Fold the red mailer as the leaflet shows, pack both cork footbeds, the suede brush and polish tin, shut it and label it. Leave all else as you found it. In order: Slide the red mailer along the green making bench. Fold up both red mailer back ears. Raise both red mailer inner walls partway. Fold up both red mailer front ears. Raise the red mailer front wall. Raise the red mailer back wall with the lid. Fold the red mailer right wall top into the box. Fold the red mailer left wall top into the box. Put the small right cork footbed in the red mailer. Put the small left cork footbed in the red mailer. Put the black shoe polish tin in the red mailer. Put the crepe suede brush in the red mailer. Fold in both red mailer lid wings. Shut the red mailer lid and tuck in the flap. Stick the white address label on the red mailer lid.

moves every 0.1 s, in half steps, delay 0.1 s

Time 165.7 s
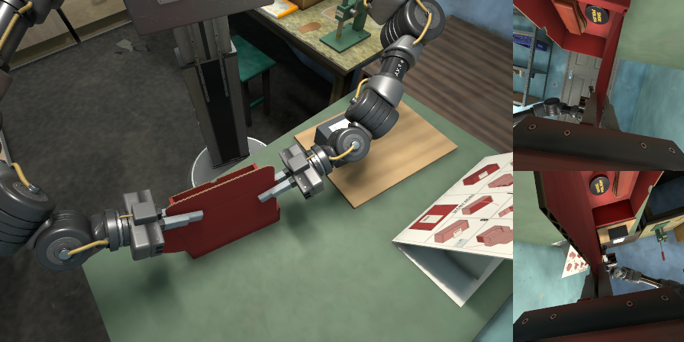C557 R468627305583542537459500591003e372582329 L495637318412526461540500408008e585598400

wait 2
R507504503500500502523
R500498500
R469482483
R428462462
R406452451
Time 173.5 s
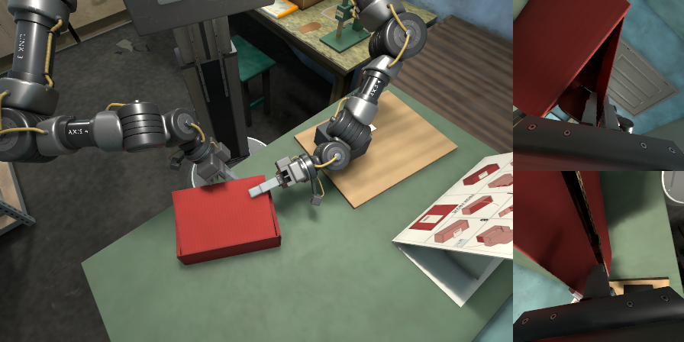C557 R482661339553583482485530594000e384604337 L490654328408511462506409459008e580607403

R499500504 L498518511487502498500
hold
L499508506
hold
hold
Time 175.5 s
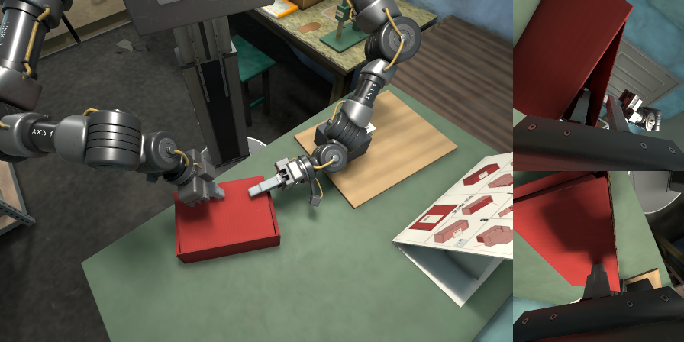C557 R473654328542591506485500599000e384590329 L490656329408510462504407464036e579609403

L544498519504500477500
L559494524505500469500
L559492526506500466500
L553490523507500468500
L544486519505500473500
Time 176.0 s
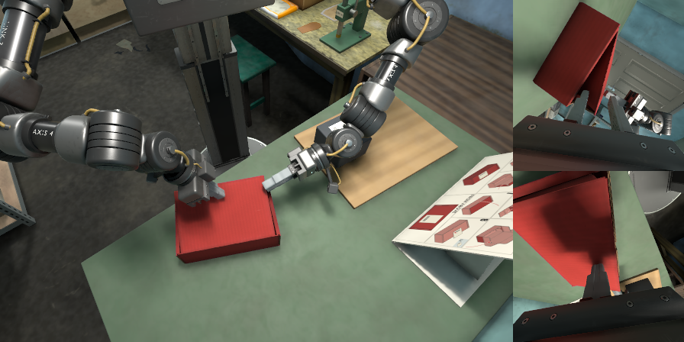C557 R473654328542591506485500599000e384590329 L502655334413532462483410461036e591595405

L528486511503502481500e526450498
L514494508502502489500
L504498501
hold
hold
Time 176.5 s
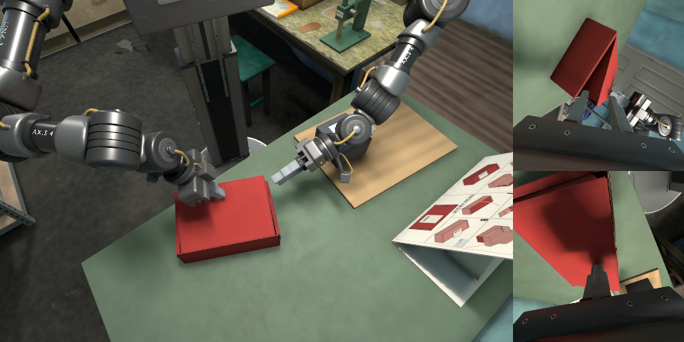C557 R473654328542591506485500599000e384590329 L506654336416541463475412459036e595589405

hold
R498512500 L521460506500500500494
R496524503 L545424517
R495534505 L573420536496500503500
R497534509 L583450559493502505500
R499530506 L590478576488506510500
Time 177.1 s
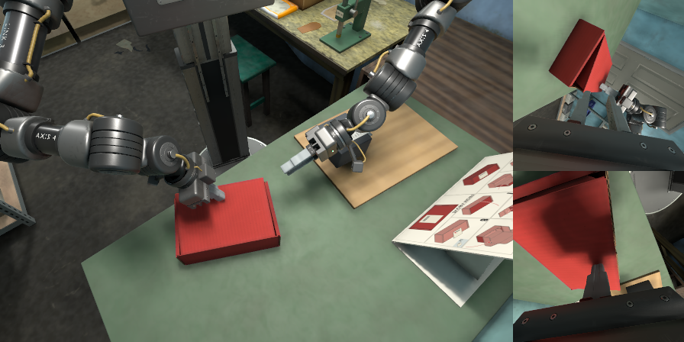C557 R472659328542591506485500599000e383593331 L515642340416540463475412460030e605580415

R501524504 L589490580484508513500e542488592
R500522500 L589496582482508513500e536488591
R500520500 L591496580480508514500
R500514500 L589496582482508513500
R500510502 L589496582482508513500
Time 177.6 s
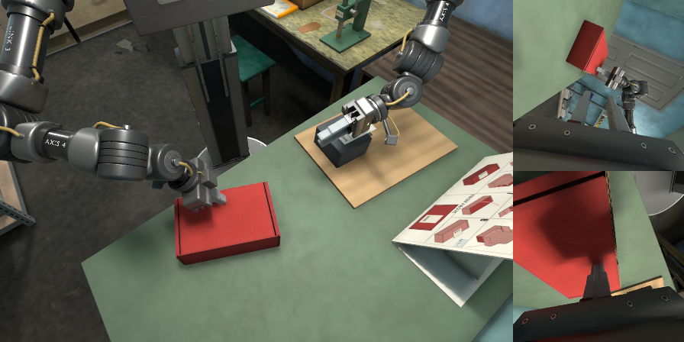C557 R472664329542591506485500599000e383596332 L538640359411526463483405475030e614578437

L592496584482506513500
L591496582482506513500
L589496582482508513500
L589498578482508513500
L593510569480508516500
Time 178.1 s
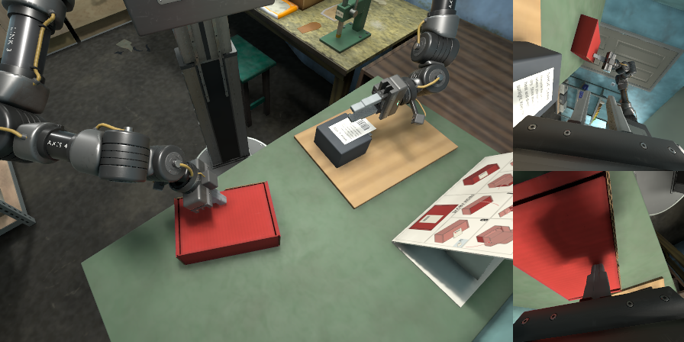C557 R472665329542591506485500599000e383597332 L558638377407512465492401488030e616577451

L596526561482506513500
L592550549489506508500
L585568536
L558586520
L530592509500498502500
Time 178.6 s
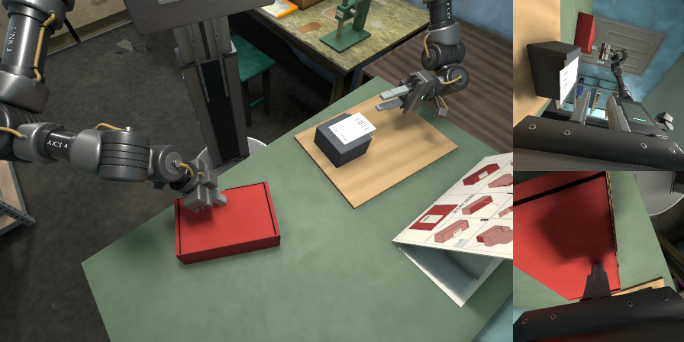C557 R472665329542591506485500599000e383597332 L583648392405501469499400500030e610594455

L508572501
L500540498
L497514496
hold
hold
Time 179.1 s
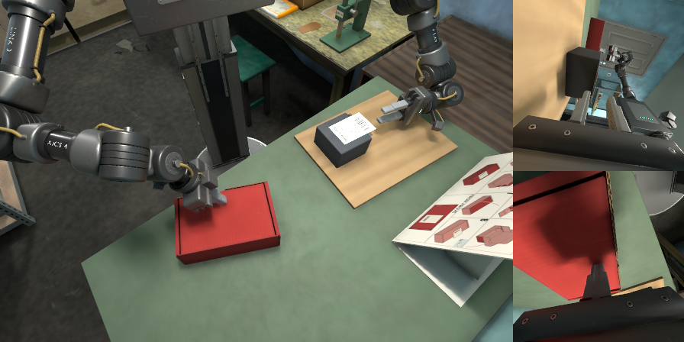C557 R472665329542591506485500599000e383597332 L585660393405500468500400500030e605603450

hold
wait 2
R497464494e496472487 L485504493500500500492
R490428488 L469508487
R473418464 L457508485
R454440443 L459508487500500500492
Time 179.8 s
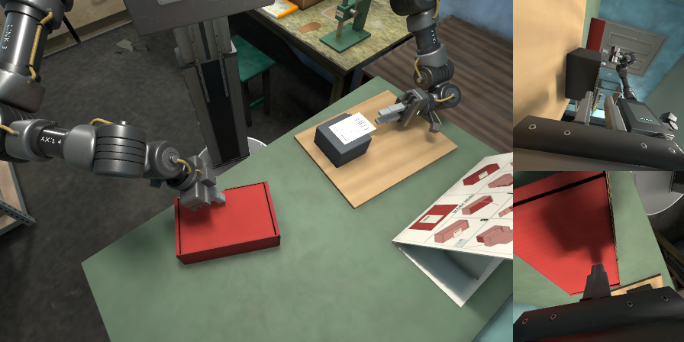C557 R471656327542591506485500599000e381589329 L582662391405500468500400500022e605603450

R440462425 L463504488
R435474420 L467502487
R440482423 L481500493
R445484430 L493500497500500500486
R463488452
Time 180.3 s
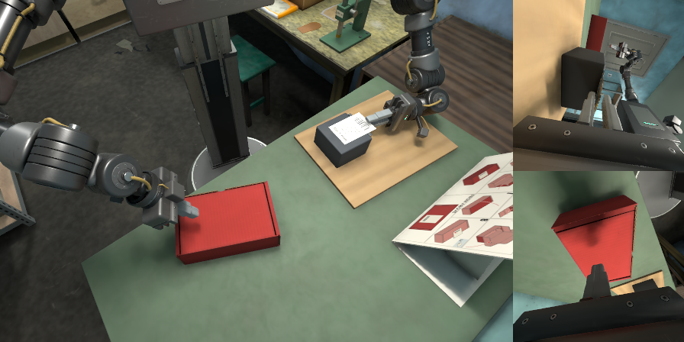C557 R457648310542591506485500599000e372582329 L574662388405500468500400500007e605603450

R479494475
R495500493
hold
R500500500
hold
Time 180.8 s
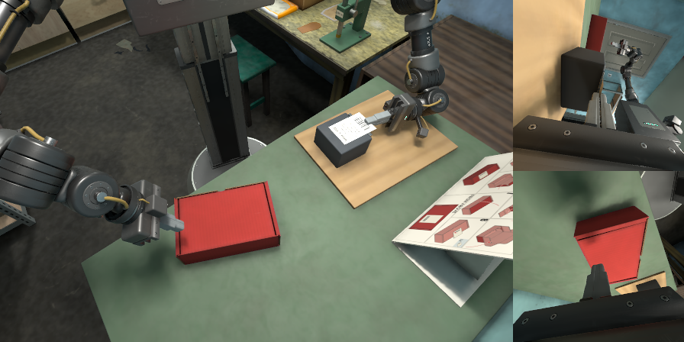C557 R453647305542591506485500599000e371580329 L574662388405500468500400500000e605603450

hold
L502494502
L505486503
L509476505
L514468508
L516458509
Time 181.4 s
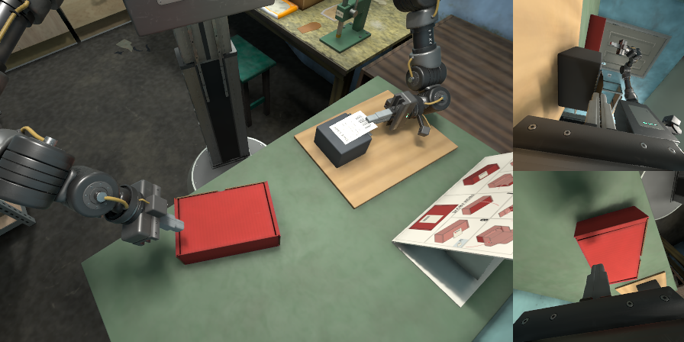C557 R453647305542591506485500599000e371580329 L575659389405500468500400500000e607599452

L518446511500498500500
L515422506500488500500
L499404494500476500500
L465414476500470500500
L432442461500468500500
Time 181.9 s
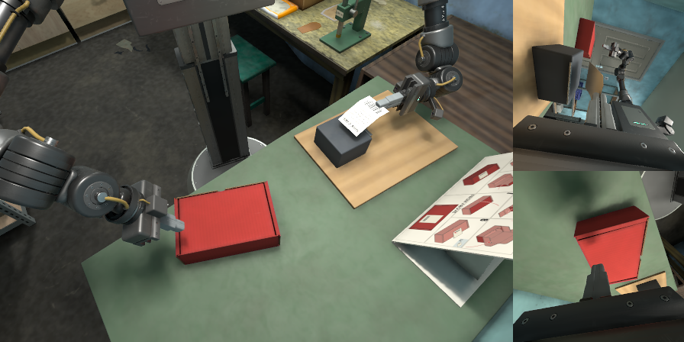C557 R453647305542591506485500599000e371580329 L577642389409500459500400500000e614584464

L410474449500468500500
L403492442500468500500e498506500
L400502440500468500500e494522487
L401504442500468500500e490534479
L399504446500468500500
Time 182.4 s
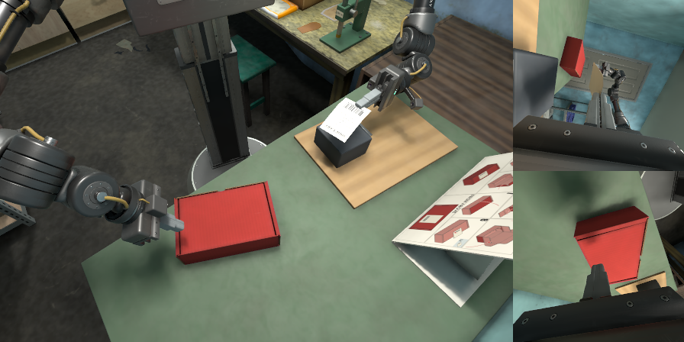C557 R453647305542591506485500599000e371580329 L555637377423500436500400500000e614585464

L399502444500468500500
L399502444500468500500
L401504444500468500500
L401506446500468500500
L399508446500468500500e436600446
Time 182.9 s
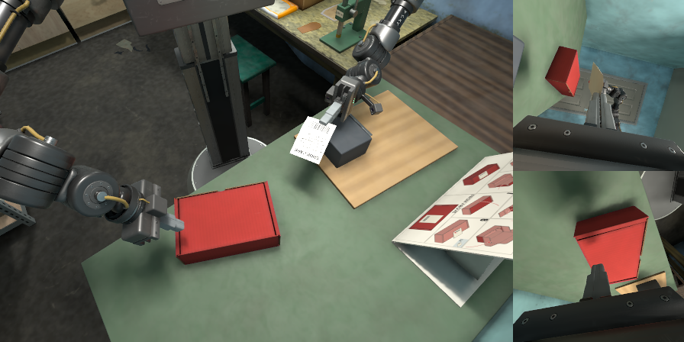C557 R453647305542591506485500599000e371580329 L531637364442500418500400500000e606602456

L402512448500468500500e419606445
L402514448500468500500e401612446
L404518448500468500500e382614453
L404518450500468500500e365608456
L402520450500468500500
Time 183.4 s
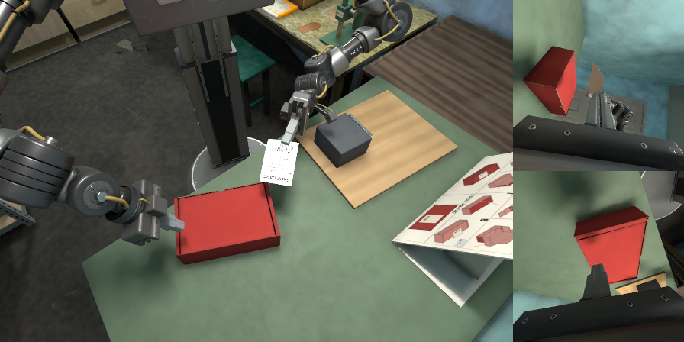C557 R453647305542591506485500599000e371580329 L508641351466500406500400500000e581628444

L402520452500468500500
L402520450500468500500
L404518452500468500500
L400518452502472500500e323536464
R504502499 L406522451502476500500e339516461
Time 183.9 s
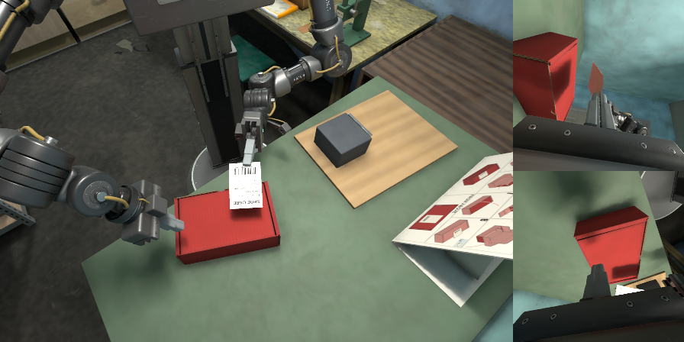C557 R453647305542591506485500599000e371580329 L484645339491500400500400500000e539645437

R521512503499500506500 L423536442500486500500
R540524507498498513500 L443552439500494500500
R555532511497498517500e575490477 L472558458
R556534509497498517500e579486478 L491554483504500501500
R554532509497498517500 L500544502513500502500
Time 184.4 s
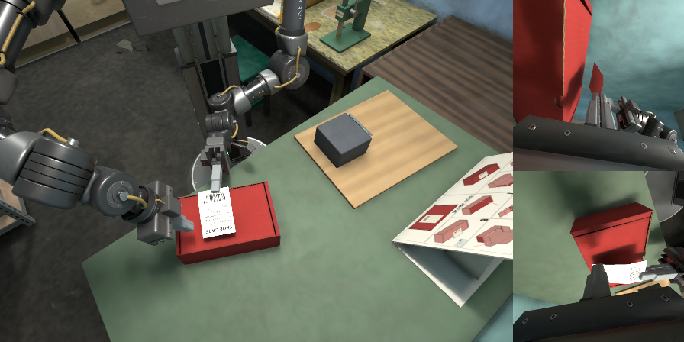C557 R460652306534594506484500599000e384579325 L469655328500500400500400500000e518644430

R551532512497498517500 L499530506521500503500
R550532510497498517500 L499516506517502503500
R548532508496498515500e583496496
R533530504498500511500e557494498 L502502500
R513526504e526498500
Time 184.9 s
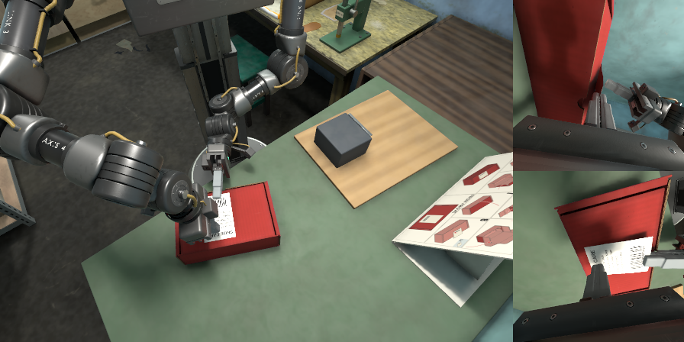C557 R473660308521598504482500598000e403579324 L469661329499510401502401490000e519644431

R500524502e508504501
R496524501e502508502
Re502508502
R500506500
hold
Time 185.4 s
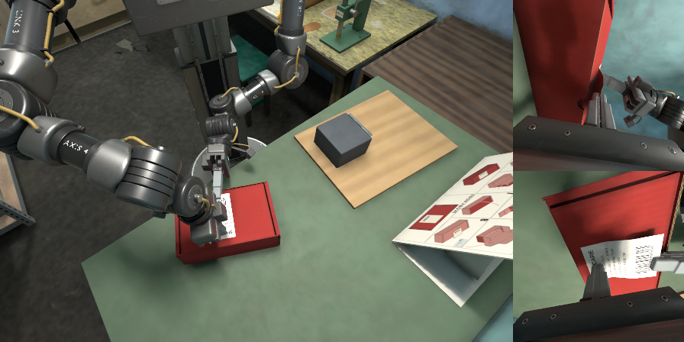C557 R473664308521598504483500599000e404580324 L468661328499510400502401490000e519644431

hold
hold
L500500500502498500512
hold
L500500500500500500500
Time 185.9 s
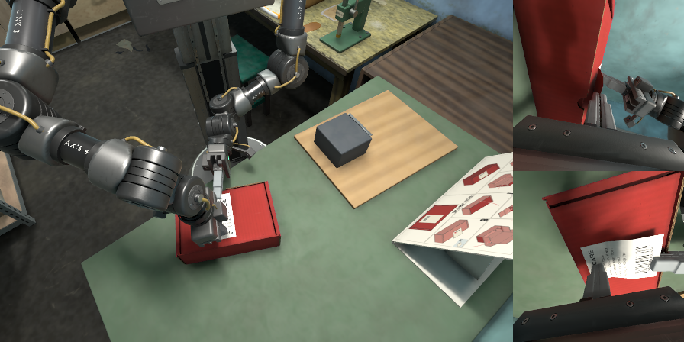C557 R473664308521598504483500599000e404580324 L469660328500510401502401490011e519644431

hold
hold
hold
L500500512
L500498535
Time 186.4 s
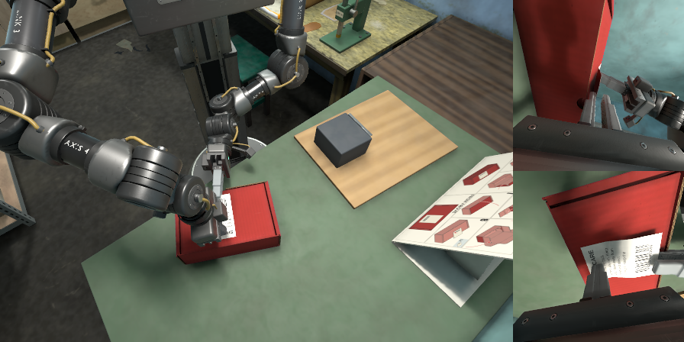C557 R473664309521598504483500598000e404580324 L469660329500510400502401490011e519644431

R498494502500500500528 L497496555
R496474513 L497494565
R493462532 L513478555500500500540
R490470550 L540458546500500500540e551504526
R489492563e479490497 L565442537500498500540e572502520
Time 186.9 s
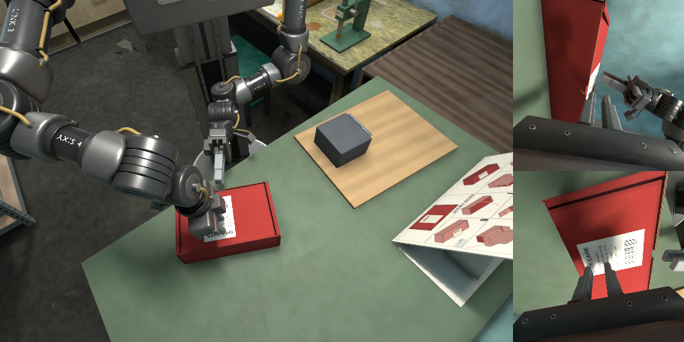C557 R472659314521598504483500599028e400579323 L471656342499511401502401489027e525647440

R490510561e484494499 L577436533500498500540
R491518544 L576436531498500500528
R494522525 L574436532
R497522509 L573438532
R500522500 L571440532e549496546
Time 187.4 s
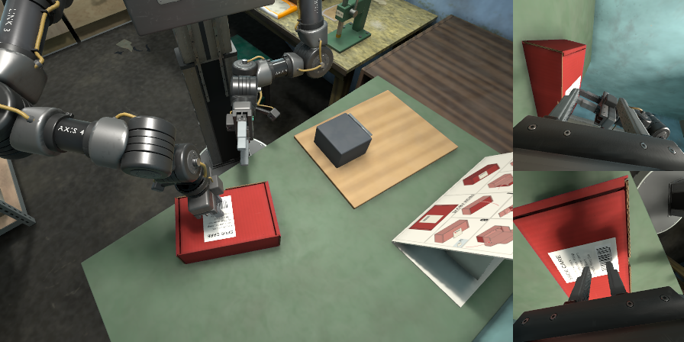C557 R470663323521598504483500599028e398580324 L490641350499511401502401489069e543645446

R502516500 L555452525e533498541
R500508500 L533472517
R500504500 L513488506
hold
L502500498
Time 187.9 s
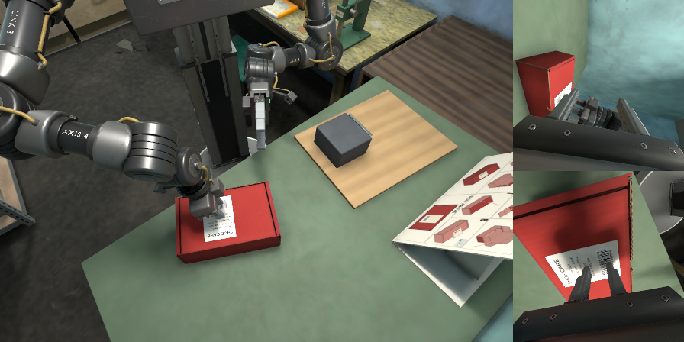C557 R471665323521598504483500598028e398581324 L498634353500510401502401490069e549645451

hold
hold
R489458498502500498540
R477418498501500496540
R450398494501500492540
R422418495503500491540
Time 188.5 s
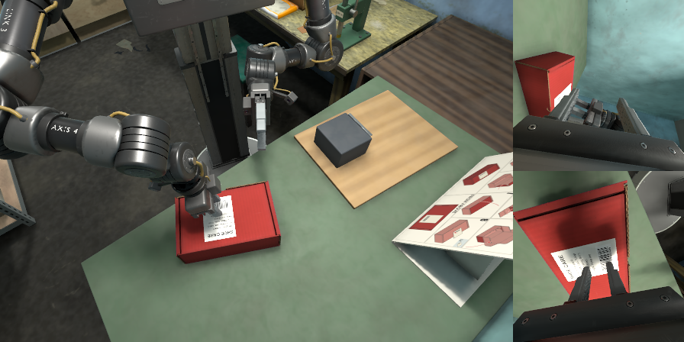C557 R468655322523597504483500598042e391575323 L498634353500510401502401490069e549645451

R397438493503500491531
R387454493503500491500e373466526
R385462491503500491500
R387464493503500493500
R393466494503500493500
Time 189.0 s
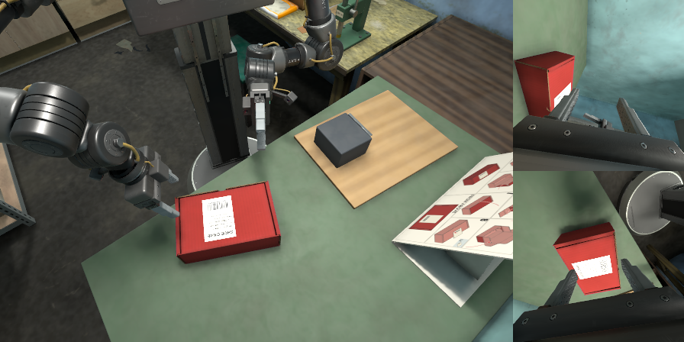C557 R443642321530595505483500599080e361567330 L498634353500510401502401490069e549645451

R402468495501500494500
R433478497
R465488498
R492496499502498500500
L502500500
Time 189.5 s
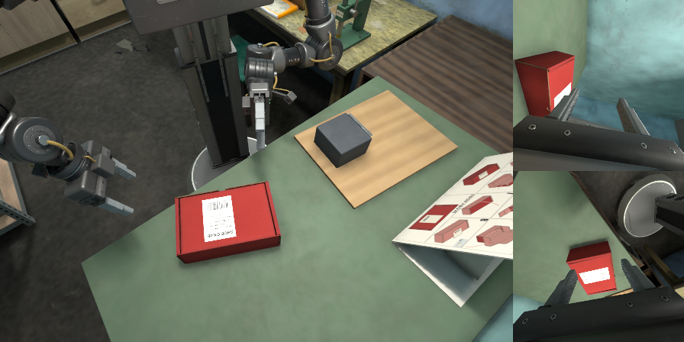C557 R425636321533594506483500598080e347564338 L498634353500510400502401490069e549645451

R502500500500500500500
hold
hold
hold
hold
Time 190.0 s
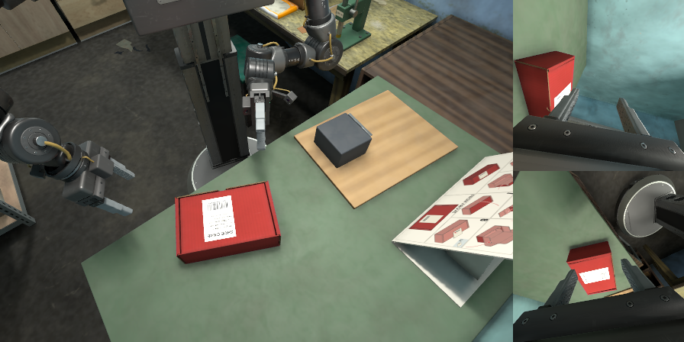C557 R426636321534594506482500598080e347564338 L498634353500510401502401490069e549645451

hold
hold
hold
hold
R500500500
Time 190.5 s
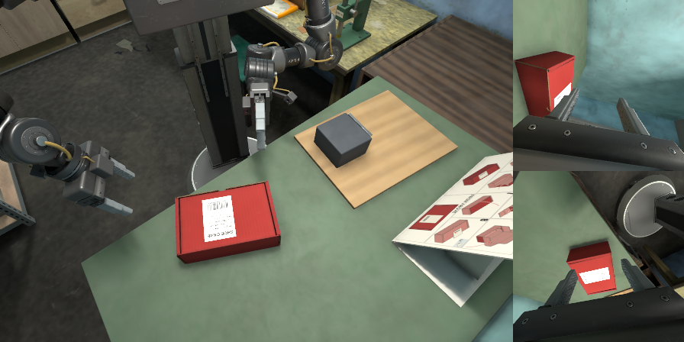C557 R426636321533594506482500598080e347564338 L498634353500510401502401490069e549645451

hold
hold
hold
hold
hold
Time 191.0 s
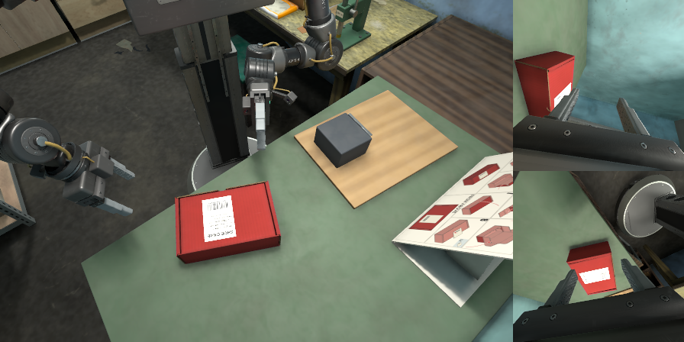C557 R426636320533594506482500598080e347564338 L498634353500510401502401490069e549645451

done
